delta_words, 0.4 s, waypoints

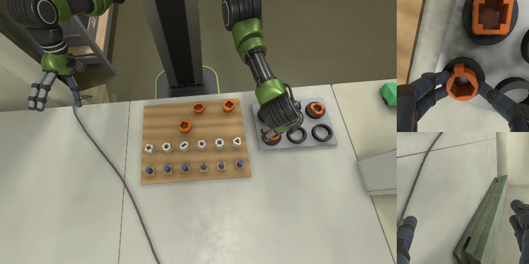R -436 487 282, -15 53 -84, -10 -85 -52, 126, tips 0 -75 146, 12 74 147, -12 74 147. L 240 690 248, -4 100 0, 94 4 33, 35, tips 0 27 145, 12 -26 146, -12 -25 146. Base. Camera 742, -5 93 35, 100 6 0

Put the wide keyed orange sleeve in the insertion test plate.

R right 0i500500500m500500500 L down 6 close 15t500485496i500514496m500513496 B500500500
